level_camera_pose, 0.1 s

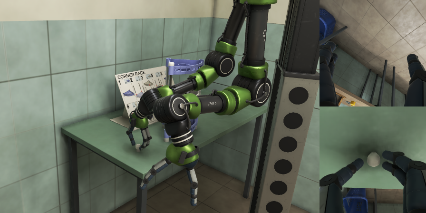R -63 623 1226, 0 100 1, 83 0 -56, 34, tips 0 -26 145, 12 25 147, -12 25 147. L 53 513 725, -27 95 -19, 96 25 -14, 126, tips 0 75 145, 12 -74 147, -12 -74 147. Base. Camera 660, 2 34 94, 100 -5 0
R484656557500600501583500444034t500500500i500500500m500500500 L513628431473595481596525486126t500500500i500500500m500500500 B500500500

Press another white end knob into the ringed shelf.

R484656557500600500583501444034 L513628431473594481596525486126
